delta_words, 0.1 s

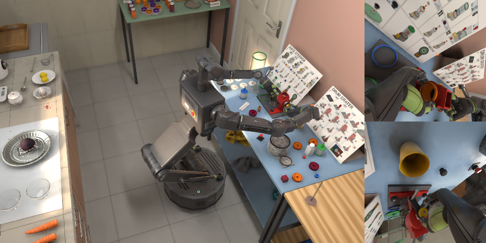R 739 1454 1542, -17 10 98, -61 77 -18, 17, tips 11 31 123, 24 63 125, 5 63 125, -10 43 56, -22 42 51. L 704 1455 1651, 31 2 -95, -69 -68 -24, 50, tips 17 -14 124, 23 -79 126, 7 -79 125, -10 -43 56, -22 -42 51. Base. Camera 1569, 0 72 69, 100 0 0

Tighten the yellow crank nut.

R right 0 tipleft 1 open 1t500498500i500502500m500502500r500500500l500500500 L near 1 tipright 1 close 15t496463490i498519497m500517496r500501500l501500500
